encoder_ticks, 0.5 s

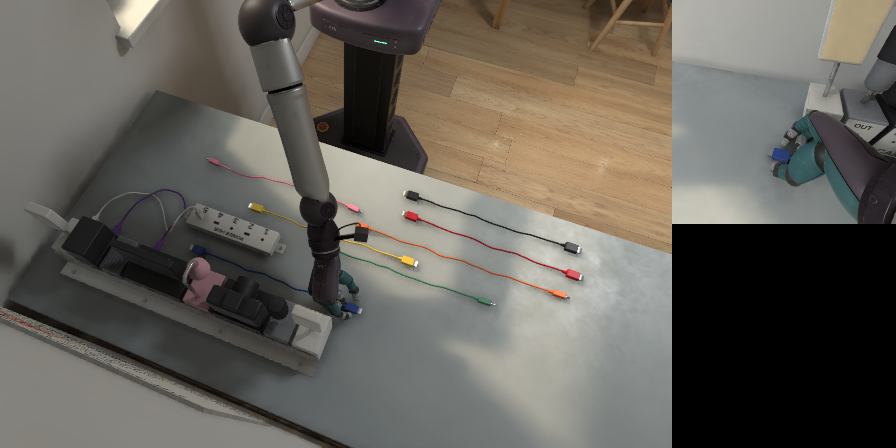R joints 9 79 35 71 18 -7 -17, 710 232 802, 3 54 -84, 100 -5 0, 16, tips 15 25 125, 16 68 126, 6 44 74, -10 40 66, -22 39 59. Torso joints 732. Base. Camera 969 316 1797, -39 -17 -90, -37 93 -1
2146,2946,2446,2860,2254,1974,1850,16,15,25,125,16,68,126,6,44,74,-10,40,66,-22,39,59,732,0,0,2048

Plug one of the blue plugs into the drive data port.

2147,2966,2452,2847,2245,1971,1846,17,14,24,125,15,68,126,6,44,74,-10,40,66,-21,40,59,732,0,0,2048
